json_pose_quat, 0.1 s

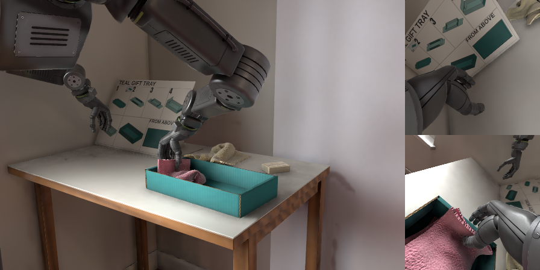R 465 -31 788, -1 -1 -100, 11 99 -1, 35, tips 12 16 104, 18 63 105, 4 63 105, -11 64 103, -23 65 92. L 526 322 851, -9 0 -100, -100 0 9, 44, tips 13 -11 104, 17 -68 105, 3 -68 105, -11 -68 103, -24 -69 91. Base. Camera -332 -656 1082, 82 53 -20, 54 -84 -1
{"right": {"position": [0.465, -0.031, 0.788], "rotation": [0.004, -0.056, -0.998, 0.003], "gripper": 0.035, "thumb": [0.012, 0.016, 0.104], "index": [0.018, 0.063, 0.105], "middle": [0.004, 0.063, 0.105], "ring": [-0.011, 0.064, 0.103], "little": [-0.023, 0.065, 0.092]}, "left": {"position": [0.526, 0.322, 0.851], "rotation": [0.030, 0.708, -0.705, -0.033], "gripper": 0.044, "thumb": [0.013, -0.011, 0.104], "index": [0.017, -0.068, 0.105], "middle": [0.003, -0.068, 0.105], "ring": [-0.011, -0.068, 0.103], "little": [-0.024, -0.069, 0.091]}, "base": [0.000, 0.000, 0.000]}

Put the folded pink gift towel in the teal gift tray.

{"right": {"position": [0.466, -0.024, 0.784], "rotation": [0.003, -0.056, -0.998, 0.003], "thumb": [0.012, 0.015, 0.104], "index": [0.018, 0.064, 0.105]}, "left": {"gripper": 0.045, "index": [0.018, -0.069, 0.105]}}
